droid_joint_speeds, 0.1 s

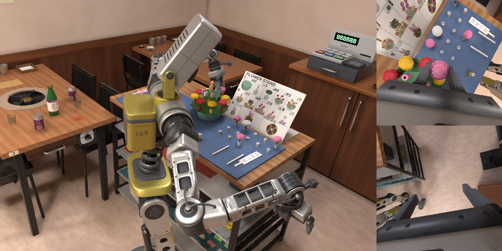R joints -36 72 54 105 91 -87 153, 364 -487 218, 37 21 -91, 49 -87 0, 110. L joints 72 84 -62 87 104 -80 -40, 450 461 237, 31 -29 -91, -69 -73 0, 40. Torso joints 481. Base. Camera -209 -1141 1000, 25 83 -51, 97 -25 7

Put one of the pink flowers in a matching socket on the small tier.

[0.00, 0.00, 0.00, 0.00, 0.00, 0.00, 0.00, 0.00, 0.10, 0.28, 0.18, -0.36, 0.14, -0.42, -0.45, 0.72, 0.000, 0.000, 0.000, 0.00]
